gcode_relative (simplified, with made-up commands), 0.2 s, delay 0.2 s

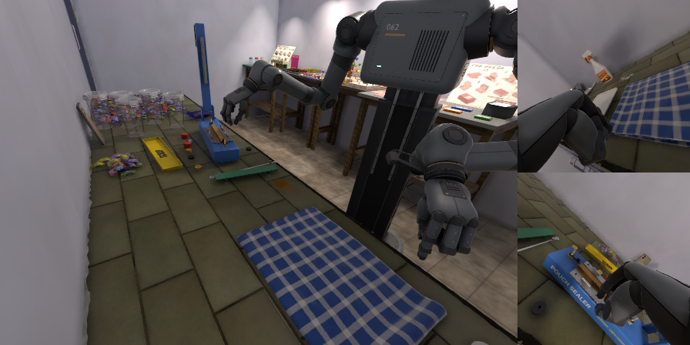R 440 -466 99, 9 -12 -99, 96 -26 12, 8, tips 17 35 123, 25 59 124, 6 61 124, -13 40 66. L 599 253 72, 30 15 -94, -85 -40 -34, 0, tips 24 -44 81, 24 -47 124, 6 -44 75, -13 -41 67. Base. Camera 1031 228 395, -64 -59 -50, -69 72 4

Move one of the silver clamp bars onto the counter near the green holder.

T1 G91 G1 X5.3 Y-12.6 Z5.2 A1.8 B0.3 C-4.1 S12.7
